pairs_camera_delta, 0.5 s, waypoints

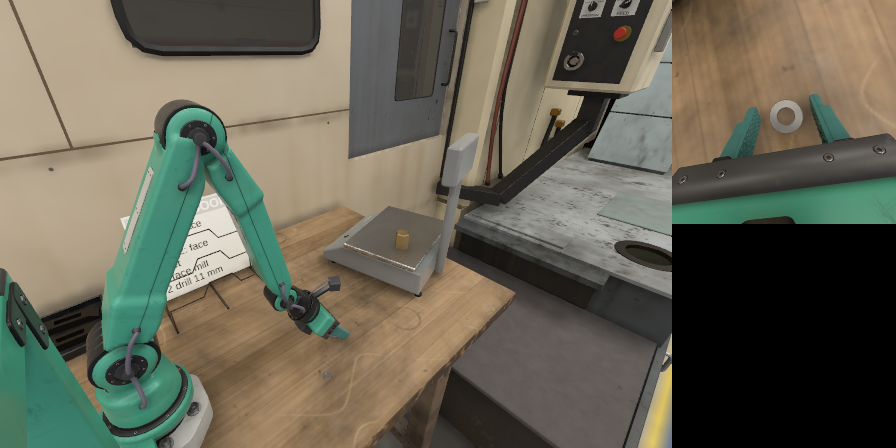R -1 251 769, 50 51 70, 58 40 -71, 59. Camera 613, 0 -87 -49

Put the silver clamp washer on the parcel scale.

position x=+0 y=+7 z=+4
